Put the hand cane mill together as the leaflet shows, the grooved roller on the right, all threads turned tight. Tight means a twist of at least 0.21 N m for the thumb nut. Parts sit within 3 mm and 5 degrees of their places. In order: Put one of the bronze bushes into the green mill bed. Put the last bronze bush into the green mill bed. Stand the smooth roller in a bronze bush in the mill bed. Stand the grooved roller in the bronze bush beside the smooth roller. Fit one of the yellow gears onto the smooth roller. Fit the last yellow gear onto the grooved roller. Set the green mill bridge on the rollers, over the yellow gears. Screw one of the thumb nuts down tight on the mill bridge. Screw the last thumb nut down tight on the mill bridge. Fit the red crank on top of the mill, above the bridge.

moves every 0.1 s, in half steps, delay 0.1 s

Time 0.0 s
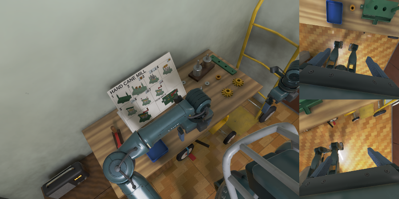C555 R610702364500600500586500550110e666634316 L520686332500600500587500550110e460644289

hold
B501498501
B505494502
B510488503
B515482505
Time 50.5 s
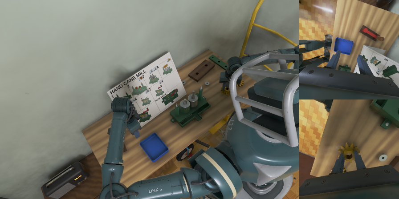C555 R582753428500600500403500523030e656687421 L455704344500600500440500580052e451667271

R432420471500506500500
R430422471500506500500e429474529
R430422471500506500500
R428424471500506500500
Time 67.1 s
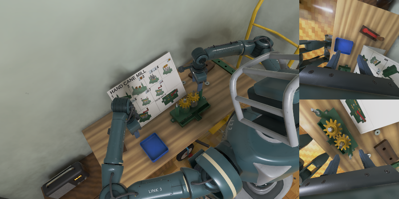C555 R536722417500600500477500597060e609677431 L455704344500600500440500580052e451667271

R564500585500540500500e568498503
R564502585500540500500e568500499
R564500585500540500500
R564506583500540500500
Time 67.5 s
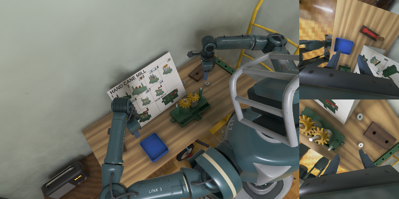C555 R550722435500600500507500600060e623676431 L455705344500600500440500580052e451667271

R562514582502538500500
R561528578502536498500
R557538576500536498500
R555550572500534500500
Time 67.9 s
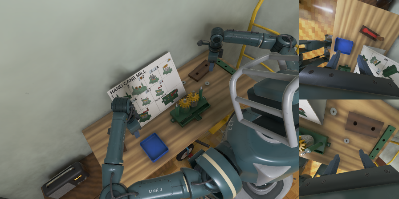C555 R563726453500600500534500594060e633678430 L455704344500600500440500580052e451667271

R553556571502534500500
R555558572502534500500e517514496
R554558570500534500500e506512499
R554558570500534500500
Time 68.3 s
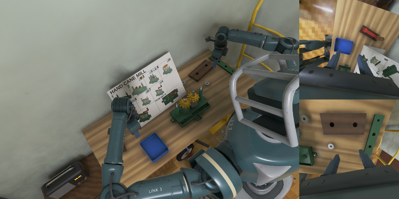C555 R574737468500600500557500582060e638682429 L455704344500600500440500580052e451667271

R554560570502534498500
R552554567502530498500
R545548559502526500500
R534538545502522500500
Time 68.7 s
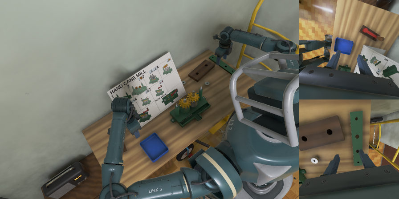C555 R585749483500600500575500566060e637686429 L455704344500600500440500580052e451667271

R523526530500516500500
R512514517500508500500
R505506507
hold
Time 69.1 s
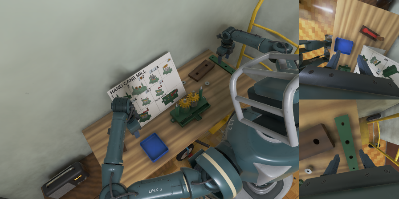C555 R589754488500600499581500559060e634689429 L455704344500600500440500580052e451667271

hold
R500510500
R500524500
R498538500
R498544500502502500500
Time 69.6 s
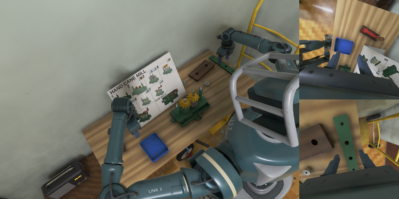C555 R589757488500600500581500559060e634690429 L455704344500600500440500580052e451667271

R500538500
R500524500
R500510500
hold
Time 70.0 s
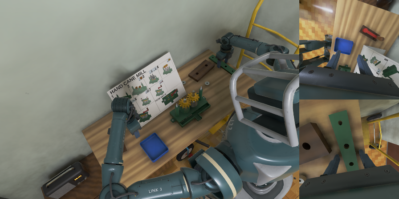C555 R589765489500600500581500558060e632693429 L455704344500600500440500580052e451667271

hold
R500500500500500500460
R500500500500500500460
R500500500500500500460
R500500500500500500460
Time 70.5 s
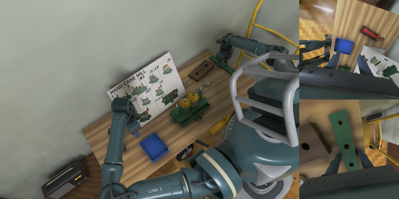C555 R589765489500600500581500558050e632693429 L455704344500600500440500580052e451667271

R500500500500500500460
hold
R500498500
R500492500
R498484500
